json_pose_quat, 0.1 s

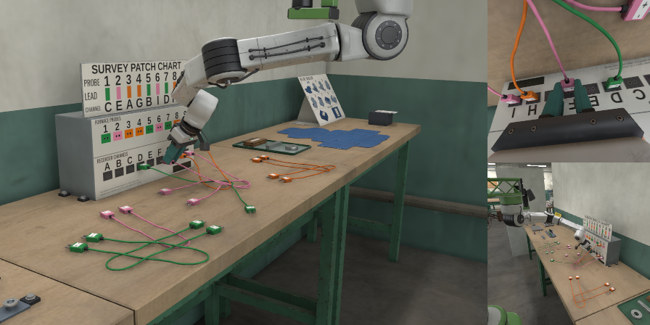R 968 5 79, 58 1 -82, -1 100 0, 24. Base. Camera -16 1195 449, 50 -83 -24, -86 -52 2
{"arm": {"position": [0.968, 0.005, 0.079], "rotation": [0.302, -0.004, 0.953, 0.003], "gripper": 0.024}, "base": [0.000, 0.000, 0.000]}

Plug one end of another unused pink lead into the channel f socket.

{"arm": {"position": [0.979, 0.004, 0.079], "rotation": [0.302, 0.001, 0.953, 0.001], "gripper": 0.014}}
